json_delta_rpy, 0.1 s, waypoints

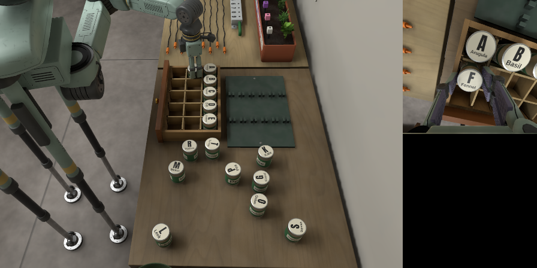R 600 128 75, 0 -1 -100, 7 -100 1, 51. Base. Camera 481 -780 930, 8 57 -82, 98 -19 -3

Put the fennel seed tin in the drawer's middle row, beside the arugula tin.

{"arm": {"position": {"x": 0.2, "y": 0.3, "z": 0.0}, "rotation": {"roll": -0.1, "pitch": 0.1, "yaw": 0.0}, "grip": 0.47}, "base": {"forward": 0.3, "left": 0.0, "turn_left": 0.0}}
